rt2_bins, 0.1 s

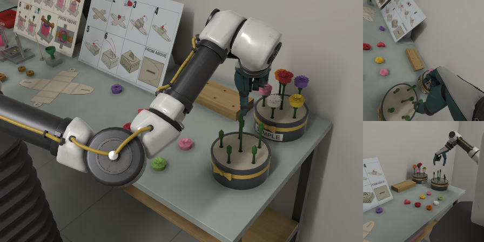R 493 -520 203, 1 0 -100, 86 52 1, 37, tips 15 11 125, 15 83 126, 6 44 74, -10 40 66, -22 39 59. Base. Camera -171 -877 725, 61 50 -61, 60 -80 -5

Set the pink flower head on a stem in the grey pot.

0 129 128 128 128 129 128 159 128 128 128 128 128 128 128 128 128 128 128 128 128 128 128 120 128 131
